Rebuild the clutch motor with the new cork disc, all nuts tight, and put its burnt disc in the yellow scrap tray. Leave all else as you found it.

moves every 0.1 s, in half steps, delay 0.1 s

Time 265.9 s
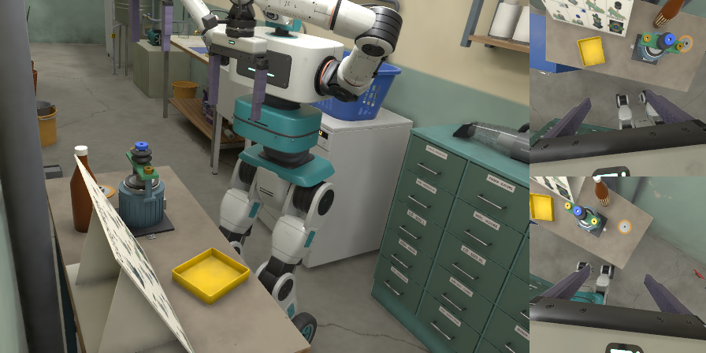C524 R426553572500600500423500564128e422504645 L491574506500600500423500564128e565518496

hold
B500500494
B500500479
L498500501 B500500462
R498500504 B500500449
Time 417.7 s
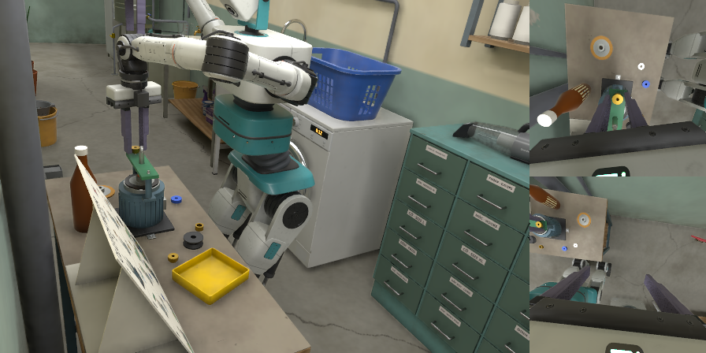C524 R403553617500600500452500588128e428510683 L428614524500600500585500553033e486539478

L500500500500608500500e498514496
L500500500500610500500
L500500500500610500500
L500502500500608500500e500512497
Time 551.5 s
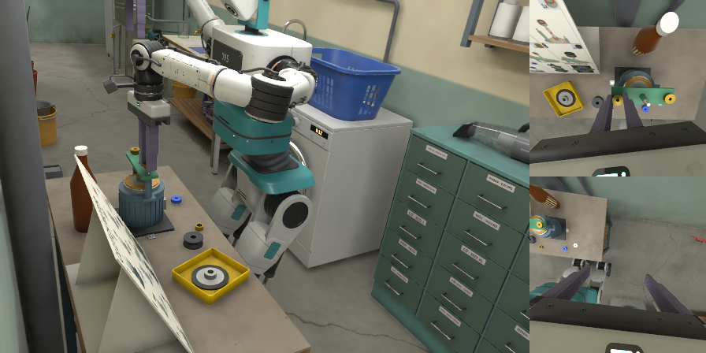C524 R403553617500600500452500588128e428510684 L443613497500600500437500578023e510552463

L500510500
L500506500
hold
hold
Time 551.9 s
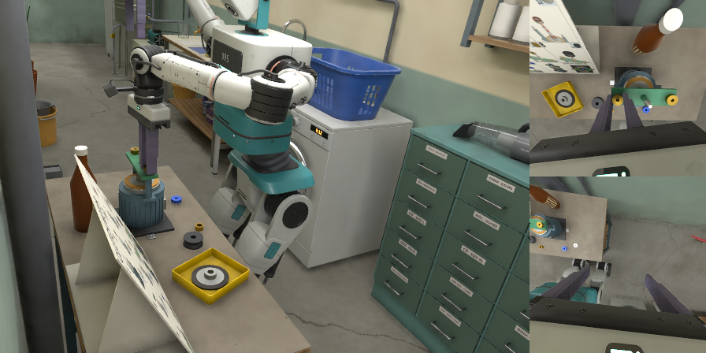C524 R403553617500600500452500588128e428510684 L443614497500600500437500578023e510552463

L500504500500528500500
L500504500500560500500
L500504500500584500500
L500504500500600500500e500502500
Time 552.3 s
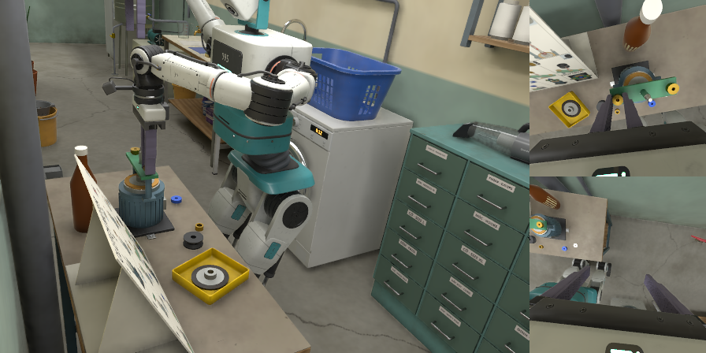C524 R403553617500600500452500588128e428510684 L443614497500600500471500596023e510553463

L500504500500610500500
L500504500500612500500
L500504500500610500500e500502500
L500504500500610500500
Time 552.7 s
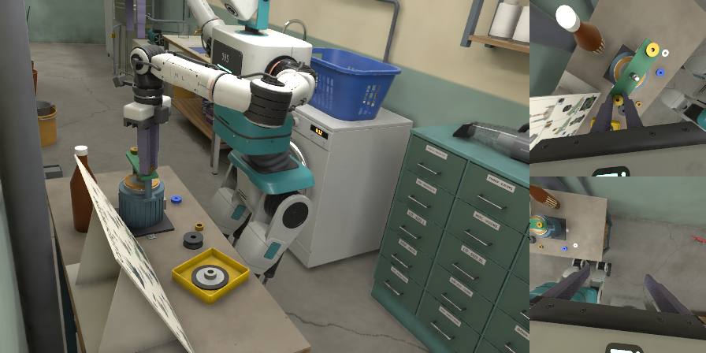C524 R403553617500600500452500588128e428510684 L443614497500600500542500591023e510554463

L500504500500612500500
L500504500500612500500
L500504500500610500500e500502500
L500502500500610500500
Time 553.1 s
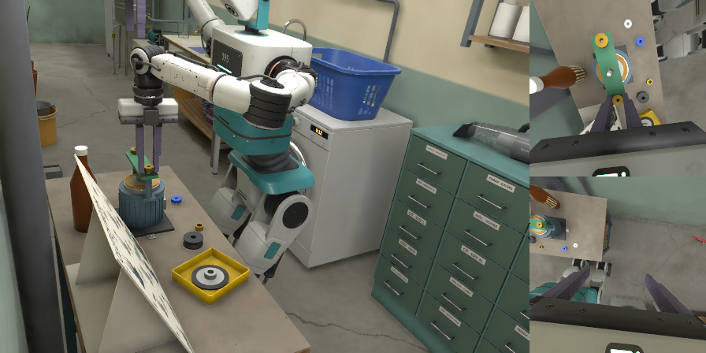C524 R403553617500600500452500588128e428510684 L443614497500600500598500520023e510555463

L500502500500612500500
L500500500500612500500
L500500500500610500500e500500500
L500498500500610500500
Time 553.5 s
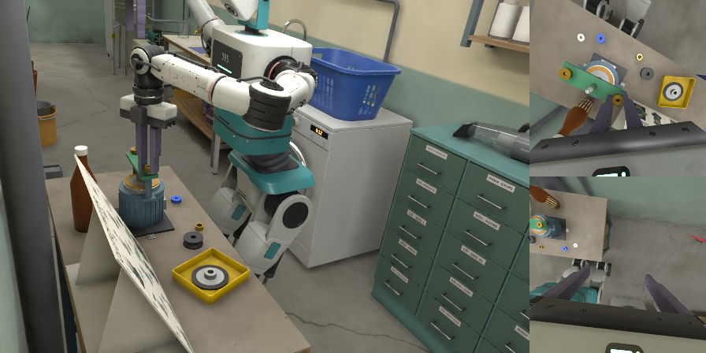C524 R403553617500600500452500588128e428510684 L443614497500600500586500449023e509556463

L500498500500610500500
L500496500500608500500
L500496500500608500500e496498502
L500496500500602500500
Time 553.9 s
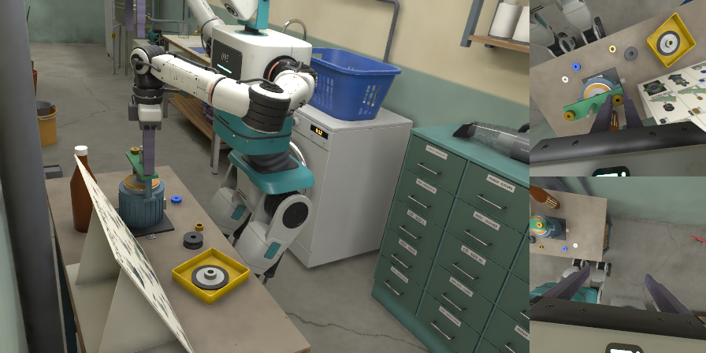C524 R403553616500600500452500588128e428510683 L443614497500600500510500401023e509556463

L500496500500564500500
L500496500500522500500
hold
hold
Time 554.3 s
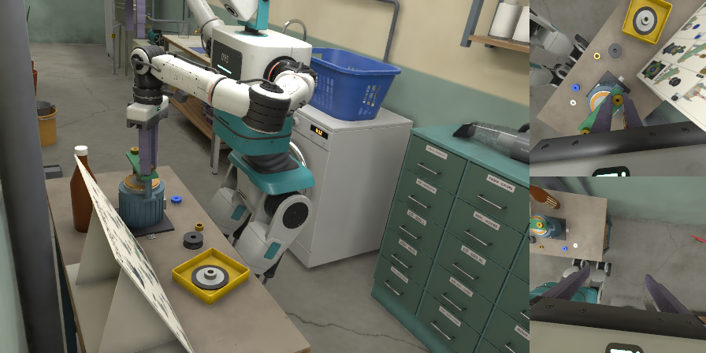C524 R403553617500600500452500588128e428510683 L443614497500600500482500402023e509557463

L500500500
hold
hold
hold
L500500500500500500510
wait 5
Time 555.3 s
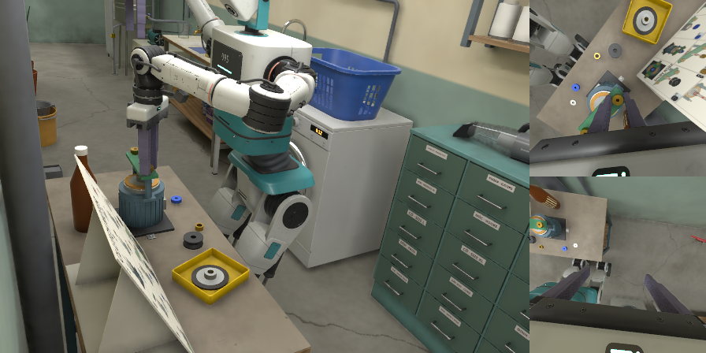C524 R403553617500600500452500588128e428510683 L443614497500600500482500402033e509557463

L500500500500484500500
L500498500500442500500
L500496500500406500500
L500498500500392500500e496494502
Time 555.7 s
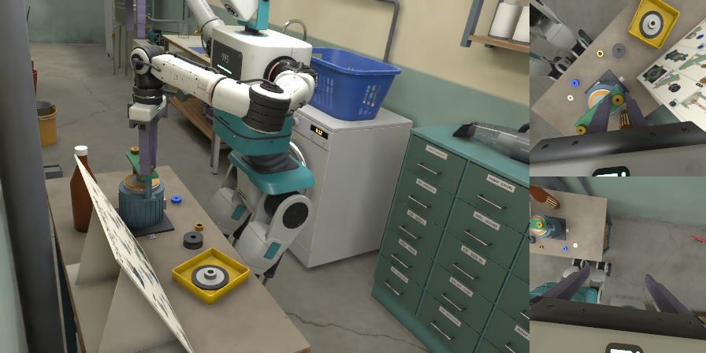C524 R403553617500600500452500588128e428510683 L443614497500600500502500400033e509557463

L500500500500390500500
L500500500500390500500
L502500501500392500500e503494500
L500500500500392500500
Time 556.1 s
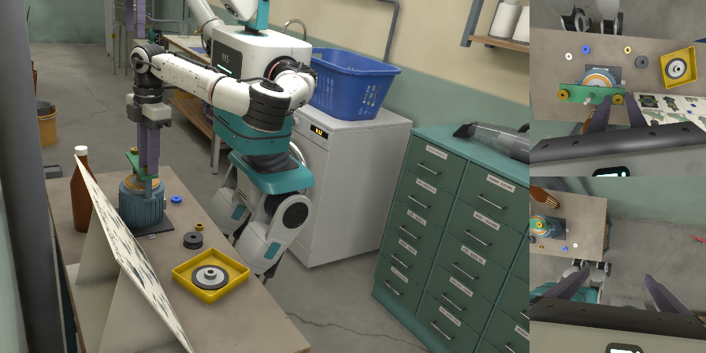C524 R403553617500600500452500588128e428510683 L443614497500600500581500442033e509556463

L500500500500390500500
L500500500500390500500e500496500
L500500500500390500500
L500500500500390500500
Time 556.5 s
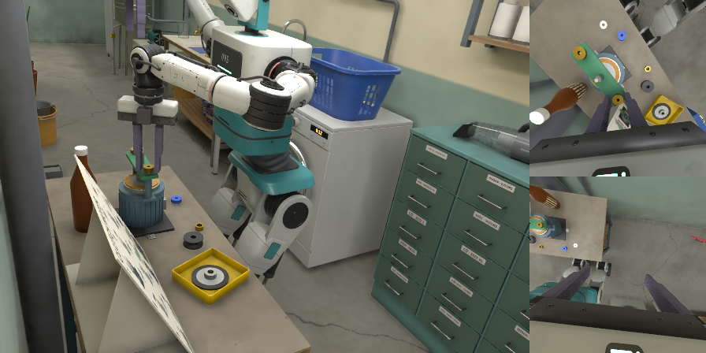C524 R403553617500600500452500588128e428510683 L443614497500600500599500510033e509555463

L502502501500390500500e499492502
L500500500500392500500
L500500500500392500500
L500500500500390500500
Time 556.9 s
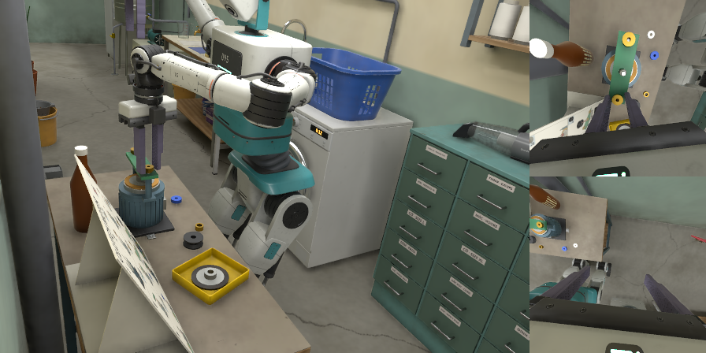C524 R403553617500600500452500588128e428510683 L443614497500600500559500581033e510554463

L500500500500390500500e503492500
L500500500500390500500
L500500500500390500500
L500500500500392500500
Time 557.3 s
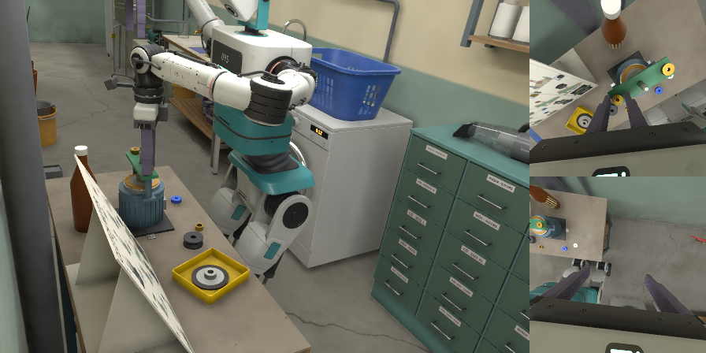C524 R403553617500600500452500588128e428510683 L443614497500600500469500595033e510553463

L500500500500392500500e503494500
L500500500500390500500
L500500500500390500500
L500500500500390500500e503492500
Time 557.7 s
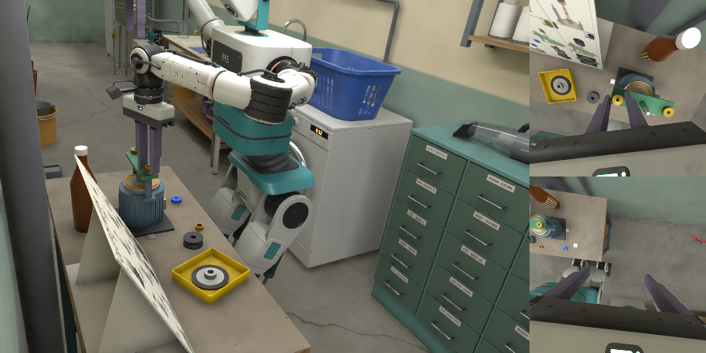C524 R403553617500600500452500588128e428510683 L443614497500600500409500542033e510552464

L500500500500390500500
L500500500500392500500
L500502500500404500467
L500502500499434502500e506494499
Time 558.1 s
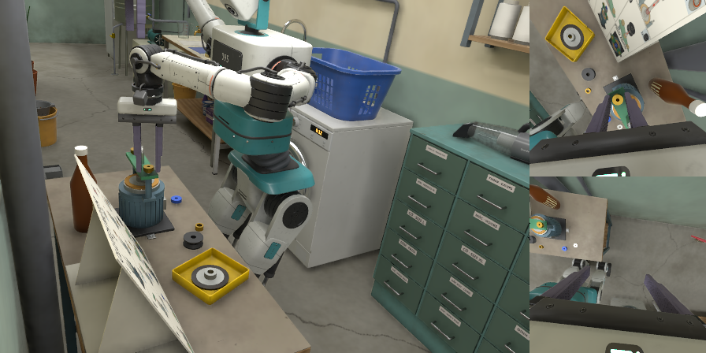C524 R403553617500600500452500588128e428510683 L443614497501600500404501471033e510551464

L500500500499466502500
L500498500500488500500
hold
hold
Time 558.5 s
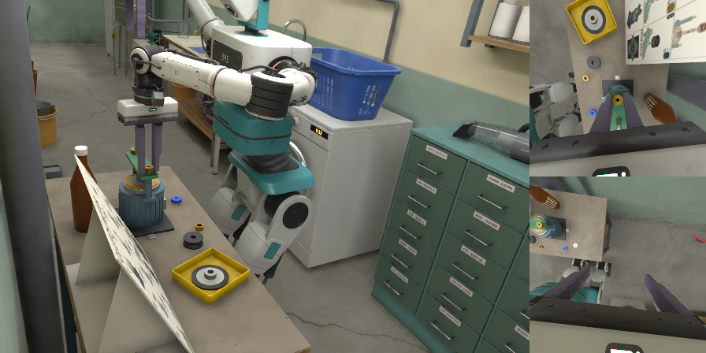C524 R403553617500600500452500588128e428510683 L443614497500600500419500441024e510550464

hold
hold
L500500500500546500500
L500500500500592500500
L500500500501606498500
